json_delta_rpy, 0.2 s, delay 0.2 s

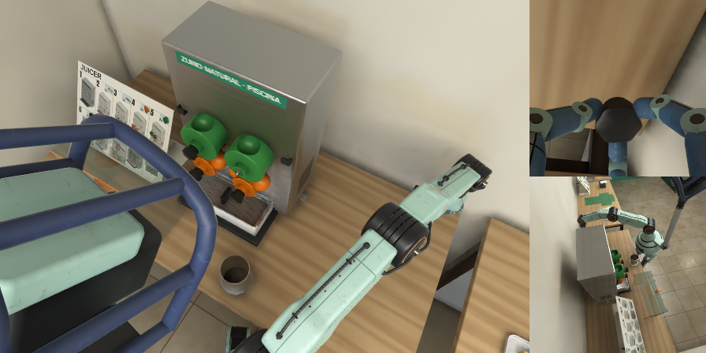R 496 -496 86, 9 -10 -99, 80 -59 13, 33, tips 0 -24 146, 21 12 146, -23 13 146. Base. Camera -89 7 1095, 53 5 -84, 12 -99 2

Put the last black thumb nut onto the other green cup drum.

{"arm": {"position": {"x": 0.3, "y": 0.9, "z": 0.1}, "rotation": {"roll": -0.1, "pitch": -0.1, "yaw": 0.4}, "grip": 0.13}}
